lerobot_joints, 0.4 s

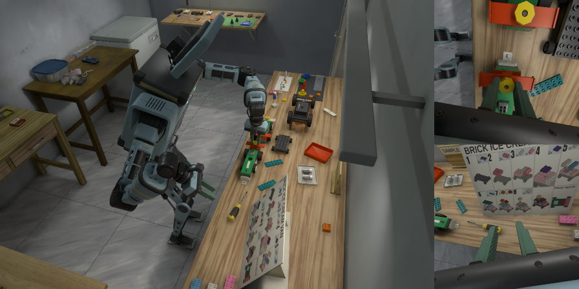R joints 7 51 57 130 -101 93 -3, 373 -493 255, 67 15 -72, 22 -98 0, 32. L joints 105 18 -89 95 -100 88 155, 476 29 95, 0 -1 -100, 97 -22 1, 25. Torso joints 421. Base. Camera 595 -1219 1127, -20 74 -64, 97 22 -4
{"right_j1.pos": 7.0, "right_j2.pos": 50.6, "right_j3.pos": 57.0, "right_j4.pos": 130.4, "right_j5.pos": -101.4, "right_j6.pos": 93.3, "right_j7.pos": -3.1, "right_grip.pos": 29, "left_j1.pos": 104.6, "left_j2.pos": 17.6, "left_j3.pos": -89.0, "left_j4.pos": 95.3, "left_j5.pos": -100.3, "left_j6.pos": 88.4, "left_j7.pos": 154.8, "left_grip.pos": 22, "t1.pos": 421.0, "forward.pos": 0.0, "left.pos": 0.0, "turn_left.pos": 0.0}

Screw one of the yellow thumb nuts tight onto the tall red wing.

{"right_j1.pos": 6.9, "right_j2.pos": 50.5, "right_j3.pos": 57.0, "right_j4.pos": 130.4, "right_j5.pos": -101.4, "right_j6.pos": 93.3, "right_j7.pos": -3.1, "right_grip.pos": 29, "left_j1.pos": 105.3, "left_j2.pos": 17.3, "left_j3.pos": -89.8, "left_j4.pos": 95.0, "left_j5.pos": -99.9, "left_j6.pos": 88.2, "left_j7.pos": 139.9, "left_grip.pos": 13, "t1.pos": 421.0, "forward.pos": 0.0, "left.pos": -0.1, "turn_left.pos": 0.0}
